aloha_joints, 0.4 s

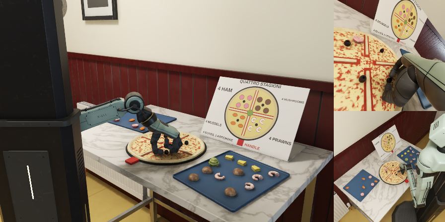R joints 79 -15 121 0 -69 0, 172 -380 871, 0 0 -100, 19 -98 0, 13, tips 22 33 129, 24 75 131, 8 54 76, -14 51 67. Torso joints 730. Base. Camera -917 -423 1390, 96 4 -29, 3 -100 -1
[1.383, -0.265, 2.118, 0.001, -1.207, -0.003, 0.11, 0.022, 0.033, 0.129, 0.024, 0.075, 0.131, 0.008, 0.054, 0.076, -0.014, 0.051, 0.067, 0.730, 0.000, 0.000, 0.000]

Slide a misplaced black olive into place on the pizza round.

[1.383, -0.260, 2.148, 0.001, -1.242, -0.003, 0.10, 0.022, 0.034, 0.129, 0.023, 0.080, 0.131, 0.008, 0.052, 0.088, -0.013, 0.048, 0.078, 0.730, 0.000, 0.000, 0.000]
